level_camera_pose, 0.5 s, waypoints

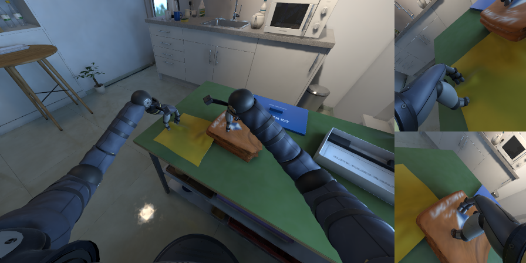R 140 430 459, 0 100 2, 26 -2 97, 51, tips 15 14 125, 23 80 125, 6 80 125, -10 40 66, -21 39 60. L -122 486 517, 7 100 -2, -55 2 -84, 41, tips 15 -15 125, 24 -71 125, 6 -72 125, -10 -40 66, -21 -39 59. Base. Camera 502, 0 72 69, 100 0 0
R535607365500600502526498597051t500500500i500500500m500500500r500500500l500500500 L470622379507600498445502416041t500500500i500500500m500500500r500500500l500500500 B500500500

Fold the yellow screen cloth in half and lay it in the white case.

R535609365500600502526498597054t499497500r500500499 L470622379507600498445502416032i500511500m500509500
